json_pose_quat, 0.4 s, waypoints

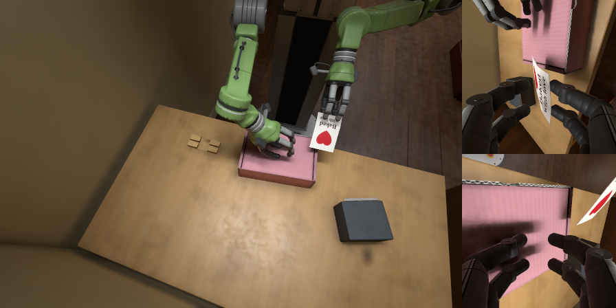R 474 13 912, -6 61 -79, -9 78 61, 25, tips 18 -22 147, 18 19 146, -18 19 147, -18 -21 147. L 346 123 969, 76 8 -65, -64 -6 -76, 22, tips 18 19 147, 18 -19 147, -18 -19 147, -18 23 147. Base. Camera 821 -8 1561, -39 -19 -90, -31 95 -6
{"right": {"position": [0.474, 0.013, 0.912], "rotation": [0.012, 0.052, -0.944, -0.324], "gripper": 0.025, "thumb": [0.018, -0.022, 0.147], "index": [0.018, 0.019, 0.146], "middle": [-0.018, 0.019, 0.147], "ring": [-0.018, -0.021, 0.147]}, "left": {"position": [0.346, 0.123, 0.969], "rotation": [0.313, -0.672, 0.609, -0.282], "gripper": 0.022, "thumb": [0.018, 0.019, 0.147], "index": [0.018, -0.019, 0.147], "middle": [-0.018, -0.019, 0.147], "ring": [-0.018, 0.023, 0.147]}, "base": [0.000, 0.000, 0.000]}

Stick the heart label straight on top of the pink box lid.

{"right": {"position": [0.455, 0.011, 0.898], "rotation": [0.015, 0.053, -0.943, -0.327], "gripper": 0.023, "thumb": [0.018, -0.020, 0.147], "index": [0.018, 0.019, 0.147], "ring": [-0.018, -0.020, 0.147]}, "left": {"position": [0.347, 0.122, 0.969], "rotation": [0.315, -0.673, 0.608, -0.280], "ring": [-0.018, 0.021, 0.147]}}
